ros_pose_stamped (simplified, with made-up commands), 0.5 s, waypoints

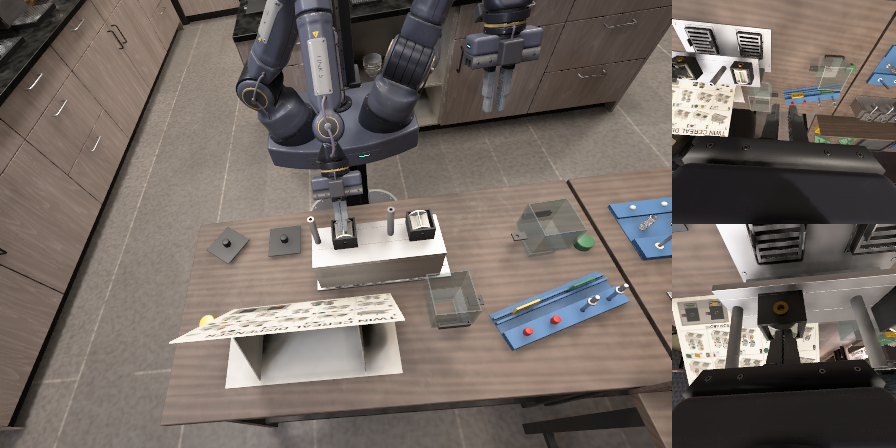R 468 -17 191, 64 1 -77, -1 100 0, 1. L 378 300 404, 34 0 -94, 0 100 0, 12. Base. Camera 896 22 832, -56 -7 -83, 6 99 -13
right_pose: {position: {x: 0.4684, y: -0.0170, z: 0.1906}, orientation: {x: -0.003, y: 0.940, z: 0.002, w: 0.342}}
right_gripper: {position: 0.0007}
left_pose: {position: {x: 0.3782, y: 0.3003, z: 0.4041}, orientation: {x: 0.002, y: 0.985, z: 0.001, w: 0.171}}
left_gripper: {position: 0.0119}
base: {forward: 0.0000, left: 0.0000, turn_left: 0.000}

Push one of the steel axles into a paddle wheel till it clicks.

right_pose: {position: {x: 0.4683, y: -0.0169, z: 0.1908}, orientation: {x: 0.003, y: 0.939, z: 0.002, w: 0.343}}
right_gripper: {position: 0.0117}
base: {forward: 0.0003, left: 0.0007, turn_left: 0.000}
